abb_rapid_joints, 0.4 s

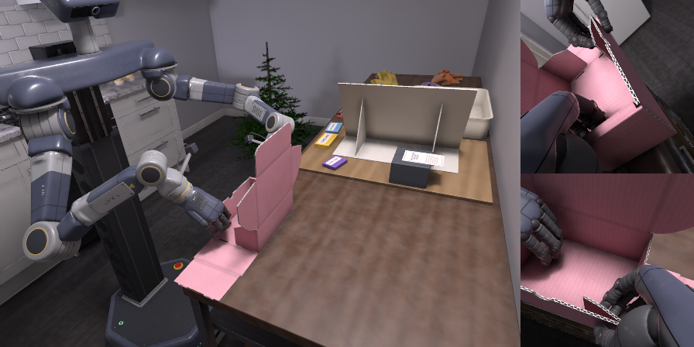R joints 44 45 -68 104 46 -81 52, 479 -78 51, -18 45 -87, 98 0 -20, 13, tips 15 36 122, 21 64 125, 4 63 124, -13 63 122, -27 64 109. L joints 34 74 -87 69 103 -62 -62, 549 88 17, 9 0 -100, -5 100 -1, 45, tips 15 -16 124, 20 -76 125, 4 -77 125, -13 -78 121, -27 -80 109. Torso joints 561. Base. Camera 968 -622 587, -46 74 -49, 87 49 -8
T_ROB_R: MoveAbsJ [44.2,45.1,-67.7,104.3,46.2,-81.0,51.6], vmax, fine, tool0;
T_ROB_R: g_MoveTo 12.9;
T_ROB_R: Set_thumb [15.4,35.6,122.5];
T_ROB_R: Set_index [20.9,63.9,124.7];
T_ROB_R: Set_middle [4.4,63.2,123.8];
T_ROB_R: Set_ring [-13.0,63.5,121.8];
T_ROB_R: Set_little [-27.1,64.1,109.5];
T_ROB_L: MoveAbsJ [34.3,73.5,-87.5,69.0,103.4,-61.6,-62.4], vmax, fine, tool0;
T_ROB_L: g_MoveTo 45.4;
T_ROB_L: Set_thumb [15.4,-15.9,123.8];
T_ROB_L: Set_index [20.3,-75.7,124.8];
T_ROB_L: Set_middle [3.7,-76.9,125.1];
T_ROB_L: Set_ring [-13.0,-77.8,121.3];
T_ROB_L: Set_little [-27.4,-79.8,109.1];
Set_torso [561.5];
Set_base [0.0,0.0,0.0];

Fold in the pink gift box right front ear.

T_ROB_R: MoveAbsJ [47.1,45.4,-66.3,102.1,48.9,-80.7,46.7], vmax, fine, tool0;
T_ROB_R: g_MoveTo 78.7;
T_ROB_R: Set_thumb [14.9,-0.7,123.1];
T_ROB_R: Set_index [20.9,97.4,123.5];
T_ROB_R: Set_middle [4.4,87.4,125.0];
T_ROB_R: Set_ring [-12.1,87.3,122.4];
T_ROB_R: Set_little [-27.7,88.8,109.4];
T_ROB_L: MoveAbsJ [32.8,72.9,-89.7,67.6,101.0,-60.6,-61.7], vmax, fine, tool0;
T_ROB_L: g_MoveTo 54.7;
T_ROB_L: Set_thumb [15.3,-15.8,123.8];
T_ROB_L: Set_index [22.3,-93.7,125.8];
T_ROB_L: Set_middle [3.8,-77.8,125.1];
T_ROB_L: Set_ring [-13.1,-78.5,121.3];
T_ROB_L: Set_little [-27.4,-79.9,109.2];
Set_torso [559.9];
Set_base [0.1,0.1,0.0];
